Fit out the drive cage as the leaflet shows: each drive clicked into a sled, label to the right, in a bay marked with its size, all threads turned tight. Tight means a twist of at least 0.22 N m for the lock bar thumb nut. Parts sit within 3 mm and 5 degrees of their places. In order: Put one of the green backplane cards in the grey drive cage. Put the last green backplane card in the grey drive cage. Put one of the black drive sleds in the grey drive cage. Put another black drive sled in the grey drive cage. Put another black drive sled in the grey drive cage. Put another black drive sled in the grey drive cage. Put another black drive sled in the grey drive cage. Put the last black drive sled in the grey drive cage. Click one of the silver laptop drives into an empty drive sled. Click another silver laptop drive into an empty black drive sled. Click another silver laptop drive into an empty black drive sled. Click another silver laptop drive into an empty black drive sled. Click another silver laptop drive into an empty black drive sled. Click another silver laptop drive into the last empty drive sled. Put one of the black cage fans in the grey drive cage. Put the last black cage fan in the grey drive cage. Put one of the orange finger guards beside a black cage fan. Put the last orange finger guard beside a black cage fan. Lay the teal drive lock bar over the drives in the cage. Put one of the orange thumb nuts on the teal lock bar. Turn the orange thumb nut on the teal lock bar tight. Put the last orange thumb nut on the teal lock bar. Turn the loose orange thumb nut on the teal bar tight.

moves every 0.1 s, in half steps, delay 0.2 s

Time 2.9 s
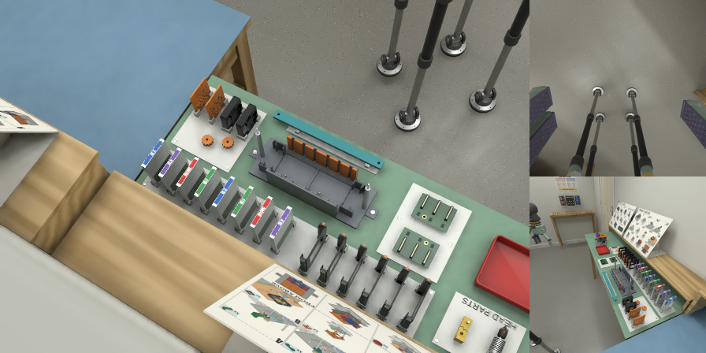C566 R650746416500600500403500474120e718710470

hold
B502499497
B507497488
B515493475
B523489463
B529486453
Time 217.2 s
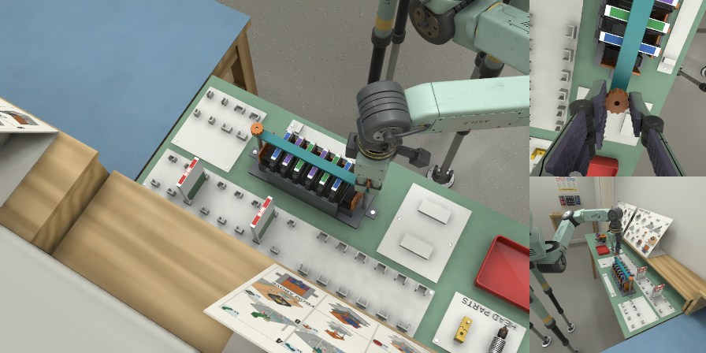C566 R527747353500600500529500596023e614702370

hold
R498506501500494500500
R498512501500486500500
R500514500500482500500
R501514502498480501500
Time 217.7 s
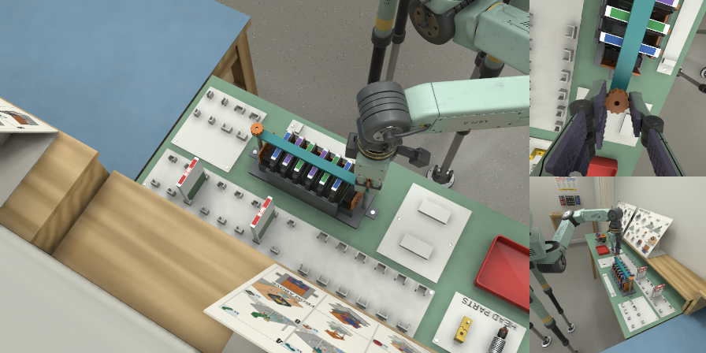C566 R526748353500600500527500596023e614702370

R500514500498482501500
R500512500500486500500
R500508500500492500500
hold
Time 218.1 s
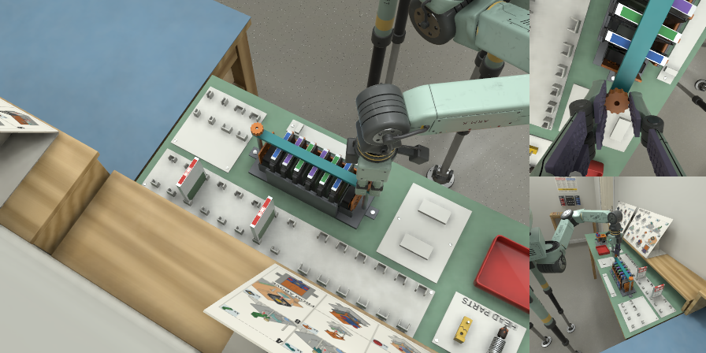C566 R526751354500600499514501599023e614701371

hold
R500508500500546500500
R500508500500592500500e498552472
R500508500500610500500
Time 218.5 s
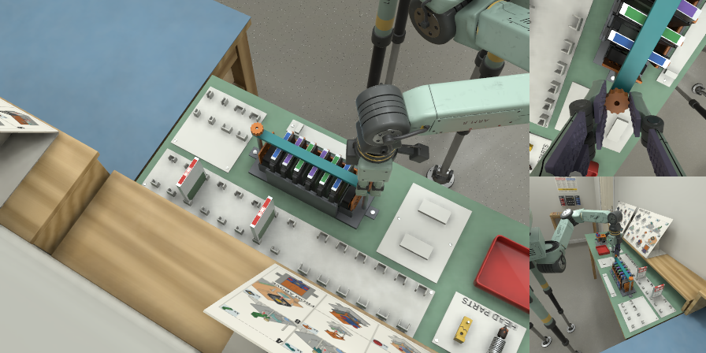C566 R526751354500600499510501600023e614701372

R498508501500610500500
R497508499500610500500e497524488
R497508499500612500500e497510495
R498508501500612500500e500502500
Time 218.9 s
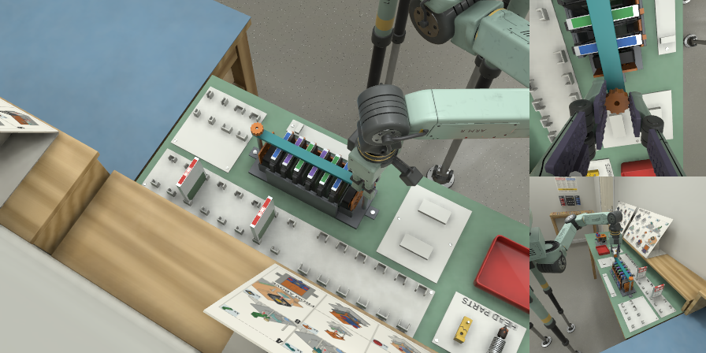C566 R527751354500600499574501567023e614711366

R498508501500612500500e499512496
R498506501500612500500e498508497
R498506501502612499500e500498500
R498506501502612499500e499502498
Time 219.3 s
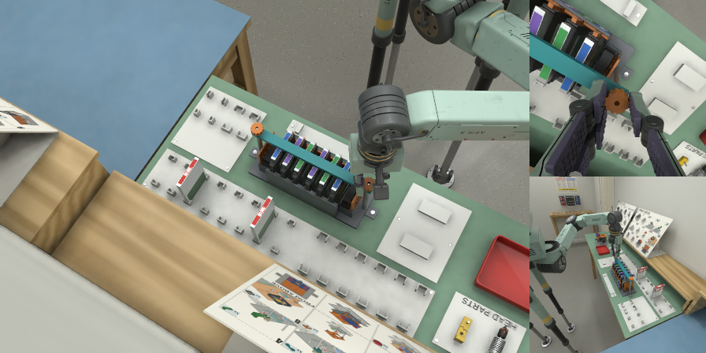C566 R527751353500600499600500491023e614712366

R497506502500610500500e498496501
R497506502500614500500e498508497
R497506502500612500500e499504498
R497506502500612500500e499504498
